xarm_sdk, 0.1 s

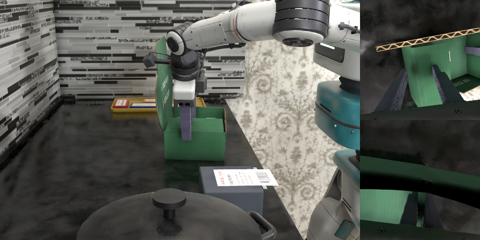R 475 -204 888, 0 -1 -100, -10 -99 1, 9. L 498 22 958, -5 -41 -91, -10 -91 41, 53. Base. Camera 539 1078 1291, -2 -96 -28, -100 2 0
right.set_servo_cartesian([475.4, -204.3, 887.9, 179.6, -0.1, -5.8])
right.set_gripper_position(57)
left.set_servo_cartesian([498.1, 21.5, 957.8, 155.7, 0.0, -6.2])
left.set_gripper_position(351)
base.move(0.0, 0.0, 0.0)

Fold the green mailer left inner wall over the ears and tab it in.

right.set_servo_cartesian([475.7, -203.8, 888.5, 180.1, -0.1, -5.5])
right.set_gripper_position(28)
left.set_servo_cartesian([496.8, 10.2, 955.0, 157.7, 0.2, -6.2])
